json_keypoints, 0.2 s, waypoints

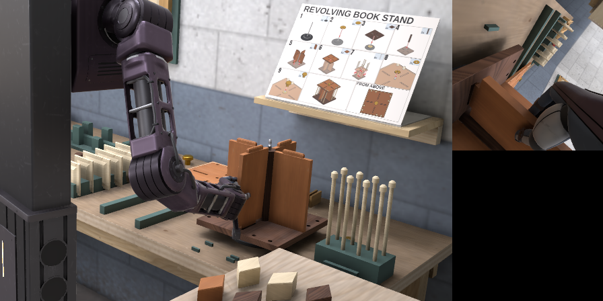R 388 -145 135, 98 16 -14, -18 98 -11, 6, tips 11 27 104, 14 47 105, 3 46 104, -11 44 103, -23 43 92. Base. Camera -686 -1316 696, 63 73 -27, 77 -64 6
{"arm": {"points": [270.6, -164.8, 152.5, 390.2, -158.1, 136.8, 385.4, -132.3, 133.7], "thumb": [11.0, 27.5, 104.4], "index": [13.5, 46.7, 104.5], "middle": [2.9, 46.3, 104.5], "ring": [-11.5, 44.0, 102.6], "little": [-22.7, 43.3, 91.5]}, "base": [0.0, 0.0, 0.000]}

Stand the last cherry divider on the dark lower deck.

{"arm": {"points": [270.9, -165.1, 153.1, 389.8, -155.2, 136.9, 386.2, -135.7, 134.6], "thumb": [18.1, 56.9, 91.3], "index": [16.2, 28.9, 96.7], "middle": [3.6, 41.3, 102.4], "ring": [-10.5, 39.8, 100.7], "little": [-22.3, 43.3, 91.5]}}
